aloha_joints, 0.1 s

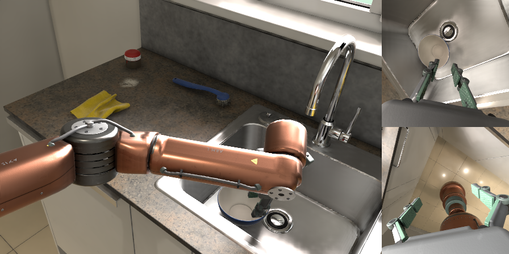R joints 108 40 -73 83 -72 98 -112, 510 13 1150, 0 0 -100, 0 -100 0, 138. L joints 59 59 -49 68 60 -95 17, 683 570 904, 1 30 -95, -1 -95 -30, 40. Torso joints 389. Camera 443 2 1580, 10 79 -61, 99 -9 4
[1.035, 1.028, -0.847, 1.189, 1.049, -1.656, 0.289, 0.29, 1.877, 0.692, -1.277, 1.446, -1.254, 1.702, -1.962, 1.00, 0.389]

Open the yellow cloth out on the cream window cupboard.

[1.056, 1.108, -0.792, 1.296, 1.096, -1.763, 0.336, 0.29, 1.878, 0.692, -1.277, 1.447, -1.254, 1.702, -1.961, 1.00, 0.389]
